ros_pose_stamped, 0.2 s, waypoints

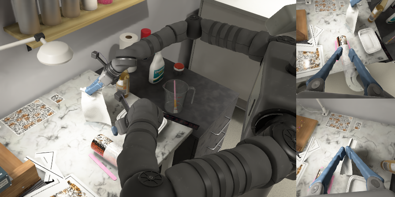R 734 -66 237, 62 11 -77, 17 -98 0, 1. L 501 129 287, 49 -38 -79, -61 -79 0, 22. Camera 201 778 1047, 23 -72 -65, -93 -35 6
right_pose: {position: {x: 0.7342, y: -0.0658, z: 0.2368}, orientation: {x: -0.938, y: -0.083, z: -0.335, w: 0.029}}
right_gripper: {position: 0.0013}
left_pose: {position: {x: 0.5014, y: 0.1293, z: 0.2869}, orientation: {x: 0.894, y: -0.307, z: 0.308, w: 0.106}}
left_gripper: {position: 0.0221}

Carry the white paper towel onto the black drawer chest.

right_pose: {position: {x: 0.7416, y: -0.0576, z: 0.2597}, orientation: {x: -0.937, y: -0.075, z: -0.341, w: 0.025}}
right_gripper: {position: 0.0000}
left_pose: {position: {x: 0.5014, y: 0.1294, z: 0.2869}, orientation: {x: 0.894, y: -0.306, z: 0.308, w: 0.106}}
